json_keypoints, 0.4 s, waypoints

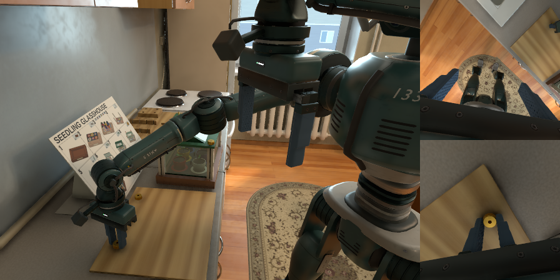R 623 -261 27, 0 0 -100, 64 -76 0, 24. L 414 53 430, 0 0 -100, 0 -100 0, 110. Base. Camera 645 347 596, -39 -82 -42, -91 42 2
{"right": {"points": [622.9, -261.6, 147.5, 609.0, -244.6, 27.5, 637.1, -277.9, 27.5]}, "left": {"points": [413.5, 53.2, 549.8, 413.7, -11.8, 429.8, 413.4, 118.2, 429.7]}, "base": [0.0, 0.0, 0.000]}

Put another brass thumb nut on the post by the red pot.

{"right": {"points": [607.2, -283.7, 214.8, 599.5, -277.1, 94.8, 615.3, -289.8, 94.8]}, "base": [-0.1, -0.1, 0.000]}
